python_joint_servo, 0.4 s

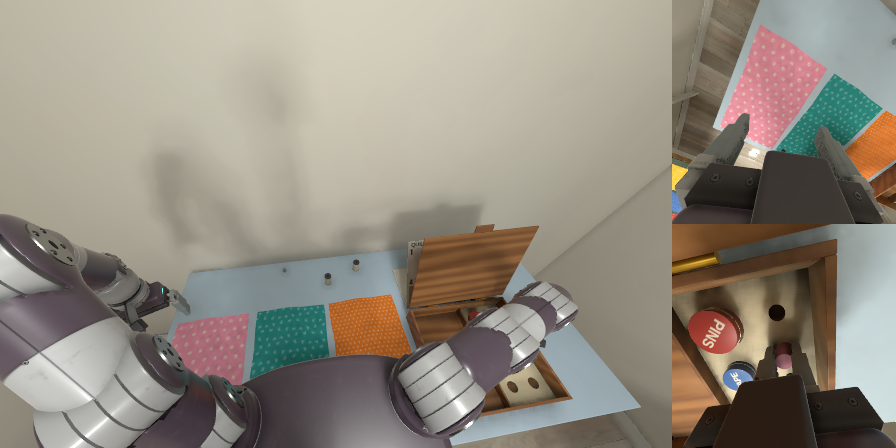R joints 71 93 -8 54 0 41 -71, 232 -682 41, -1 0 -100, 0 -100 0, 23. L joints 41 13 15 116 0 35 -22, 307 404 334, 1 0 -100, 34 -94 0, 94. Torso joints 854. Base. Camera 21 -13 931, 68 -9 -72, -14 -99 0
right.servo_j([1.234, 1.623, -0.134, 0.940, -0.006, 0.717, -1.232])
right.gripper.move(0.023)
left.servo_j([0.723, 0.225, 0.262, 2.030, 0.003, 0.617, -0.380])
left.gripper.move(0.094)
torso.move(0.854)
base.move(0.000, 0.000, 0.000)

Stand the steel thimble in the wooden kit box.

right.servo_j([1.236, 1.616, -0.133, 0.946, -0.007, 0.719, -1.233])
right.gripper.move(0.037)
